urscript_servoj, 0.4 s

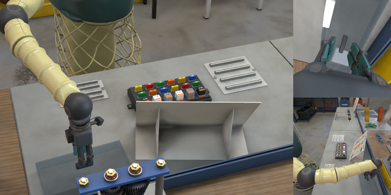R joints 97 49 72 56 101 83 -72, 911 -578 97, -1 0 -100, 98 -21 -1, 46. Torso joints 623. Base. Camera 1935 -1037 1336, -62 43 -66, 56 83 2
servoj([1.7001, 0.8555, 1.2538, 0.9848, 1.7688, 1.4479, -1.2605])
rq_move(149)
set_torso([0.623])
set_base([0.000, 0.000, 0.0000])

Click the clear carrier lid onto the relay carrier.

servoj([1.7010, 0.8554, 1.2516, 0.9918, 1.7612, 1.4403, -1.2530])
set_base([0.000, 0.000, 0.0007])
